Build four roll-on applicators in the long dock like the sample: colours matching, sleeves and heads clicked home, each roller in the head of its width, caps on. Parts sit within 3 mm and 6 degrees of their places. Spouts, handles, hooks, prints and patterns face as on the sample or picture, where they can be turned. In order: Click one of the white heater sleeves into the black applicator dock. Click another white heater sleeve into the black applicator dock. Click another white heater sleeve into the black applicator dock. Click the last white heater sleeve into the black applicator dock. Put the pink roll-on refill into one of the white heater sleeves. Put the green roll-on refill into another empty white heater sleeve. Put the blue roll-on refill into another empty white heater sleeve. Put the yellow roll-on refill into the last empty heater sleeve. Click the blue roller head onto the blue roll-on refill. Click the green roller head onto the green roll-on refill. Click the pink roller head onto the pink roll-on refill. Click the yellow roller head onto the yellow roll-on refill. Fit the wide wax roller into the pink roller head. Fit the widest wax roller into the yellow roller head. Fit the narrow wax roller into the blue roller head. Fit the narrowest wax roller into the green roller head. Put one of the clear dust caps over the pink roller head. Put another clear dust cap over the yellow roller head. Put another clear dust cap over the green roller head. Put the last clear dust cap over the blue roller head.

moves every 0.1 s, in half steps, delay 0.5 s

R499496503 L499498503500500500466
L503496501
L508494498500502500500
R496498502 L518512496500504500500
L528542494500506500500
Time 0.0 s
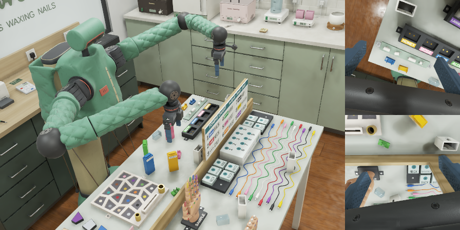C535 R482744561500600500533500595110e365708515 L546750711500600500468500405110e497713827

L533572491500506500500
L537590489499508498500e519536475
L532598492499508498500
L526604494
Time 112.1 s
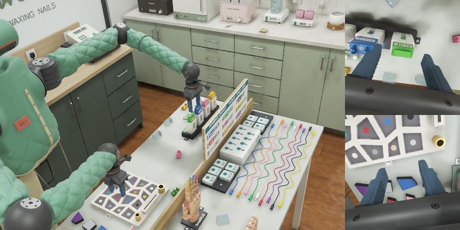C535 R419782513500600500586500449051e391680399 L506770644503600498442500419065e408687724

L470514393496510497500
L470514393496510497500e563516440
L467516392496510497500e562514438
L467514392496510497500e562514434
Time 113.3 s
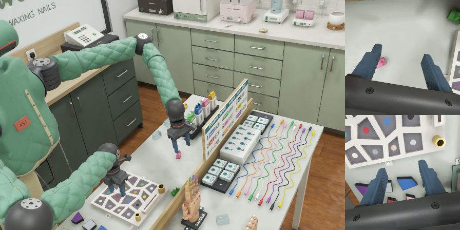C535 R419781513500600500586500449051e391680399 L488781575508599491426500433065e440693695

L482550442497504499500
L488564470
L495566489
L496556497e505530478
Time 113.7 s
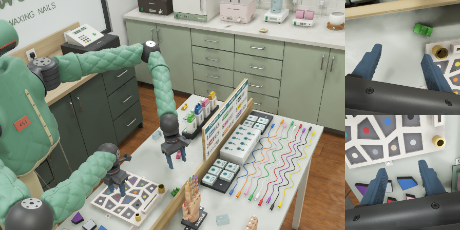C535 R419781513500600500586500449051e391680399 L482785553510599487420500439065e450698679

L497536499
L498516501
hold
hold
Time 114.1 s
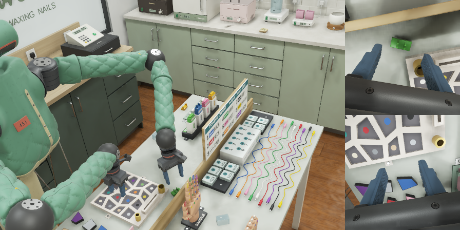C535 R419782513500600500586500449051e392680400 L479795540510598486418500442065e455704667

hold
L497496499500502500492
hold
hold
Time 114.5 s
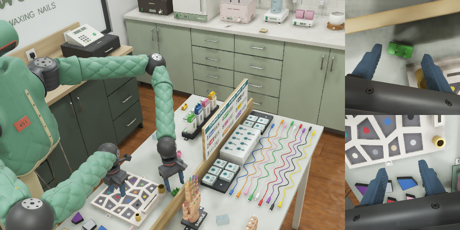C535 R419781513500600500586500449051e392680399 L478805539510598485418500442065e455708665

hold
L497500499
L497510499
L499524498
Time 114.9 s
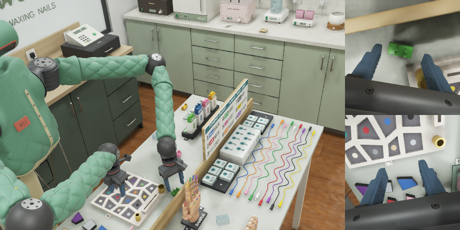C535 R419781513500600500586500449051e392680399 L478805539510598485418500443065e455708666

L499534498
L497536499
L498530501
L498518501
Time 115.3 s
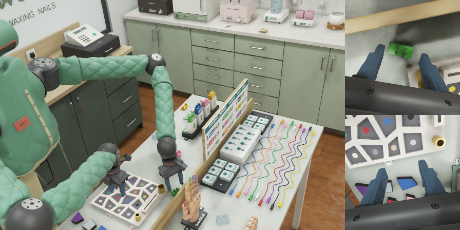C535 R419781513500600500586500449051e392680399 L479805540510598485418500443057e455708666

L497508499
hold
hold
hold
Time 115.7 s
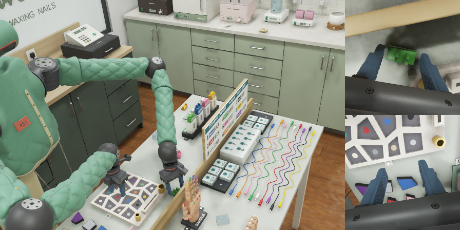C535 R419781513500600500586500449051e392680399 L479813540510598485418500443057e455712664

L497496499499500498460
L497496499499500498460
L497496499500500500460
L497498499500500500460
L497498499502500499490
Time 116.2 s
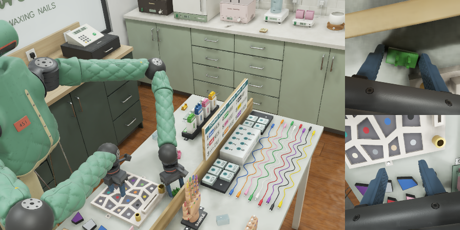C535 R418781513500600500586500449051e392680399 L479815540510598485418500443057e455714664

L497498499502500499490e507498486
L497498499500500500490
hold
hold
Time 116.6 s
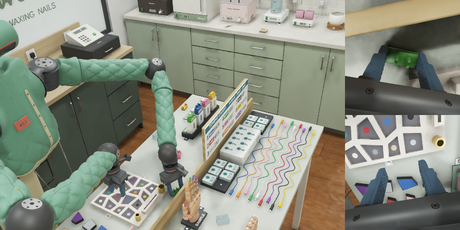C535 R419781513500600500586500449051e392680399 L479815540510598485418500443046e455714664

hold
hold
L497476499
L497452499
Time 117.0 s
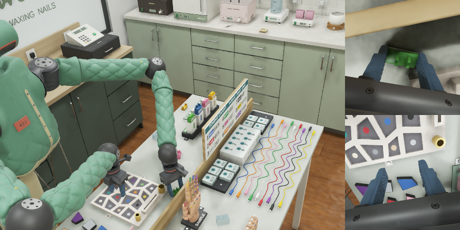C535 R419781513500600500586500449051e392680399 L479815540510598485418500443046e455713664

L497424499
L496406502e505458506
L499394507e503452512
L503400521500498500500e497454521
L506412541500496500500
L512424563500492500500
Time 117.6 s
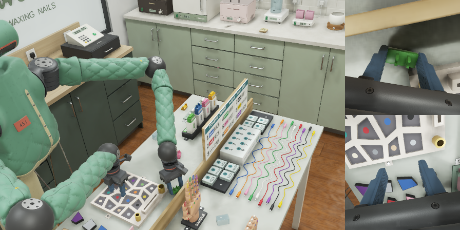C535 R419782513500600500586500449051e392680400 L479810540511598485418500443046e455711665

L515450579501490502500
L518468591501490502500
L518482600500490500500e455488569
L519488602500488500500e452488568
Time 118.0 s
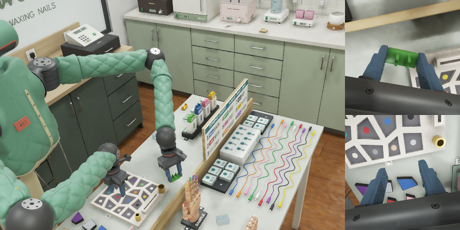C535 R418781513500600500586500449051e392680400 L479790542511598485418500443046e454701670

L519490603502488499500e451490565
L519490603502488499500e451488560
L520490605500488500500
L520490605500488500500
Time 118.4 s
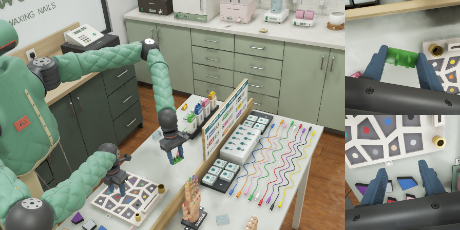C535 R418781513500600500586500449051e392680400 L483779558511598486422500438046e446695685

L520490601502488499500
L519492603502488499500
L520492605500488500500
L519492603500488500500e453490537
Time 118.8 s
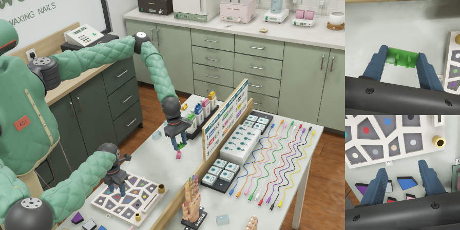C535 R419781513500600500586500449051e391680399 L487777580513598487427500431046e434692701

L520492601502488499500
L520494601502490499500
L520498605500488500500
L519500602500488500500
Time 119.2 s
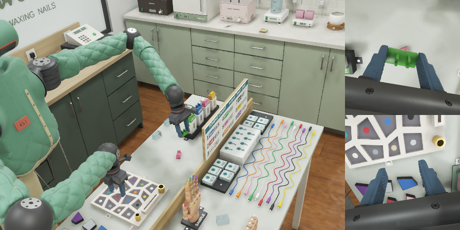C535 R419781513500600500586500449051e391680399 L492776603514598488434500425046e421690715

L516502587500490500500
L514506573502492499500
L508510551502494499500
L504510527
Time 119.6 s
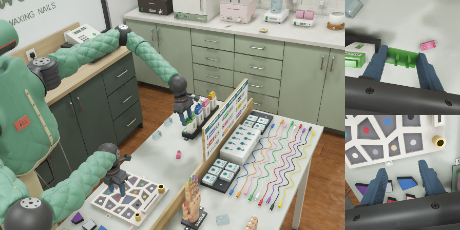C535 R418781513500600500586500449051e391680399 L497775625514598489440500420046e408688724

L501506513
hold
hold
hold
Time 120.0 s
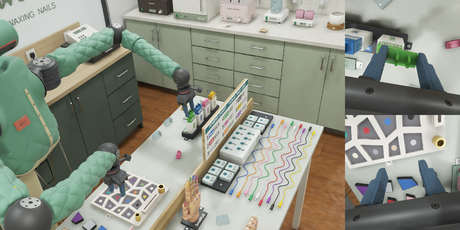C535 R418781513500600500586500449051e391680399 L501776645515598490447500415046e399688729

hold
hold
hold
hold
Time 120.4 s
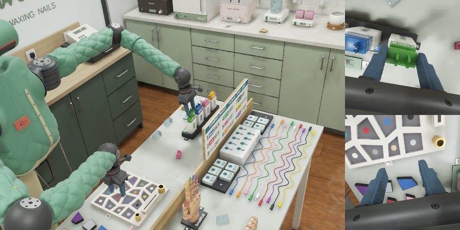C535 R419782513500600500586500449051e391680399 L502778649515598491448500415046e398688730

hold
hold
L496496497
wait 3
L497500499499498498500
L497504499
L497506499
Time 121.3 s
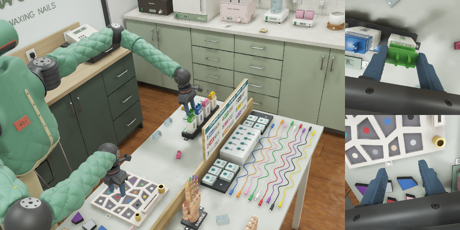C535 R419781513500600500586500449051e391680399 L502778649515598491448500415046e398688730

L496508497
L496508497
L497510499
L499512498
L497520499
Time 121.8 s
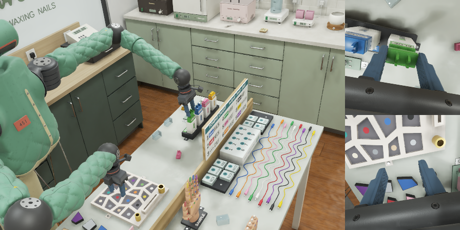C535 R419781513500600500586500449051e391680399 L502779649516598490448500414046e397688730

L498526496
L498530496
L499528498
L497526499
